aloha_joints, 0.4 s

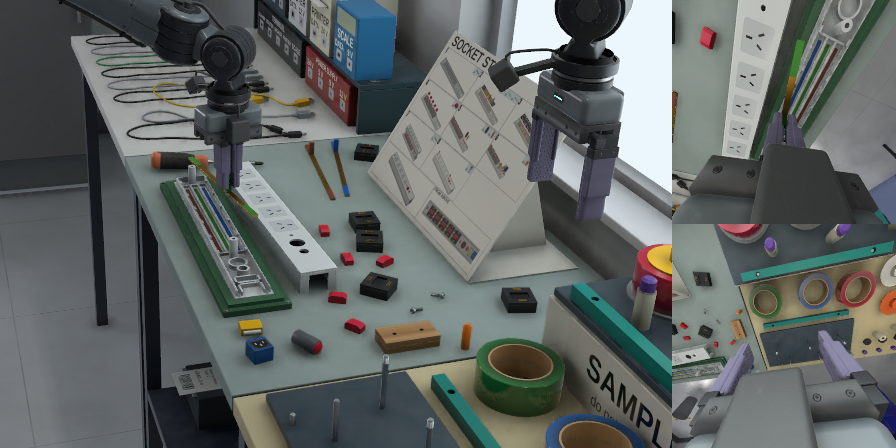R joints -36 122 5 125 -48 3 138, 345 -408 313, 0 0 -100, 0 -100 0, 94. L joints -44 26 -24 126 0 -76 -44, 125 189 89, 0 0 -100, -98 -18 0, 8. Torso joints 637. Base. Camera -281 -1317 786, 33 83 -44, 94 -34 5
[-0.775, 0.456, -0.416, 2.194, -0.007, -1.319, -0.772, 0.08, -0.623, 2.126, 0.089, 2.180, -0.834, 0.054, 2.406, 1.00, 0.637, 0.000, 0.000, 0.000]

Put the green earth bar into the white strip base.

[-0.557, 0.660, -0.796, 2.100, 0.116, -1.294, -0.703, 0.00, -0.622, 2.126, 0.089, 2.181, -0.834, 0.054, 2.406, 1.00, 0.637, 0.000, 0.000, 0.000]
